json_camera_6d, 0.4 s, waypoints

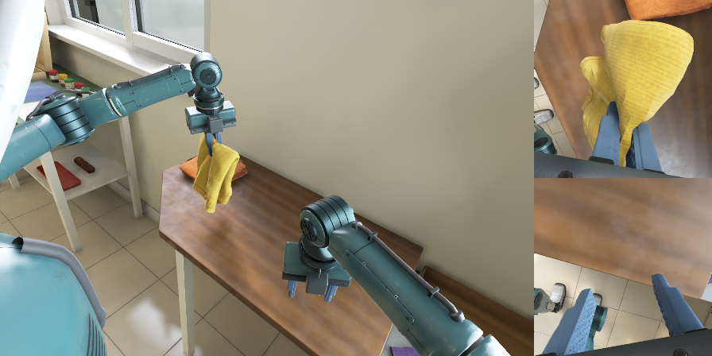R 81 216 563, -2 74 67, 99 10 -8, 57. L -137 -73 774, -3 76 65, 91 -25 33, 8. Base. Camera 614, 12 -82 -56
{"right": {"position": [0.081, 0.216, 0.563], "rotation": [0.120, -0.663, 0.739, 0.993, 0.096, -0.075], "gripper": 0.057}, "left": {"position": [-0.137, -0.073, 0.774], "rotation": [-0.411, -0.606, 0.681, 0.911, -0.249, 0.329], "gripper": 0.008}, "base": [0.000, 0.000, 0.000]}

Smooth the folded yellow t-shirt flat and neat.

{"right": {"position": [0.081, 0.216, 0.562], "rotation": [0.121, -0.663, 0.739, 0.992, 0.096, -0.076], "gripper": 0.057}, "left": {"position": [-0.143, -0.080, 0.779], "rotation": [-0.649, -0.515, 0.560, 0.760, -0.416, 0.499], "gripper": 0.007}, "base": [0.000, 0.000, 0.000]}
